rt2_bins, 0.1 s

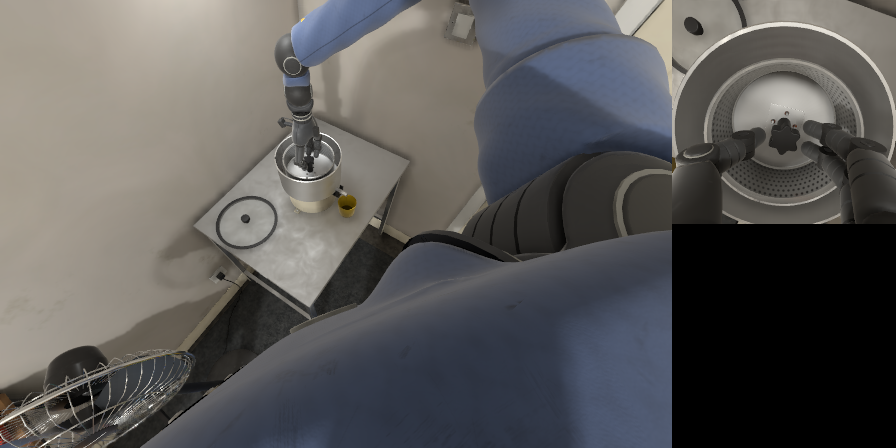R 726 -317 211, 0 -1 -100, 59 -80 1, 47, tips 0 -35 176, 15 34 178, -15 34 178. Base. Camera 113 -42 929, 41 -26 -88, -54 -84 0

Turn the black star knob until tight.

0 128 128 128 128 128 128 176 128 128 128 128 128 128 128 128 128 128 128 128
